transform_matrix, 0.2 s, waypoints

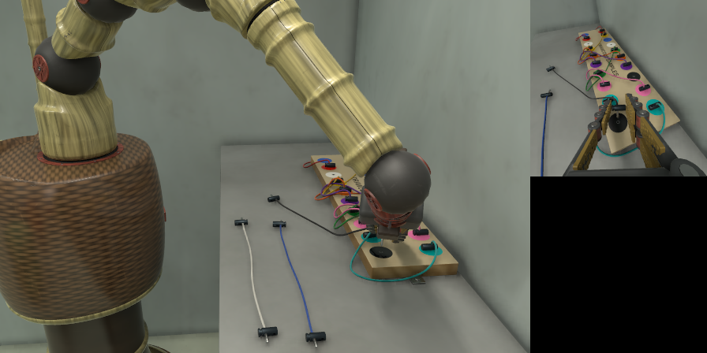R 540 -450 72, 46 62 -64, 80 -60 -1, 28. Base. Camera 56 -1056 475, 35 86 -37, 93 -37 0
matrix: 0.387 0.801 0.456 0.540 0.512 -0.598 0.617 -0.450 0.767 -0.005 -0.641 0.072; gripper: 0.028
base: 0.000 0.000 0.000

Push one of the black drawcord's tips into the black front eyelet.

matrix: 0.387 0.801 0.456 0.534 0.512 -0.598 0.617 -0.455 0.767 -0.005 -0.641 0.069; gripper: 0.027
base: 0.000 0.001 0.000
